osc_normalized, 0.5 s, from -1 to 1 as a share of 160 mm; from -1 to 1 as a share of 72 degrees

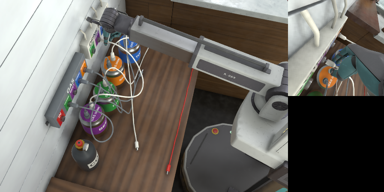R 823 79 1063, 12 30 -95, 27 -93 -25, 22, tips 14 28 122, 23 65 123, 6 66 123, -8 30 72, -17 31 62. Base. Camera 194 771 2155, 26 -42 -87, -85 -53 0

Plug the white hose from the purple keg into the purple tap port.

[0.000, 0.000, -0.006, 0.000, 0.000, 0.000, 0.64, 0.002, 0.026, 0.000, 0.000, -0.022, -0.003, 0.006, -0.022, 0.000, -0.004, 0.008, 0.023, -0.001, 0.007, 0.036, 0.000, 0.000, 0.000]
